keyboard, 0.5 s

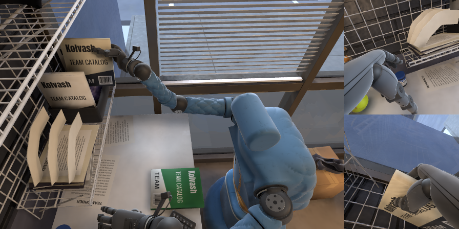R -313 473 801, -95 -30 -7, -13 18 97, 16, tips 16 29 123, 25 61 125, 6 62 124, -14 62 121. L -169 745 238, -33 85 41, 94 32 7, 96, tips 17 13 122, 29 -106 123, 6 -107 125, -18 -107 121. Camera 1758, 0 74 67, 100 0 0

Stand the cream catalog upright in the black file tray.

R> a66 f15 s19 j5 x15
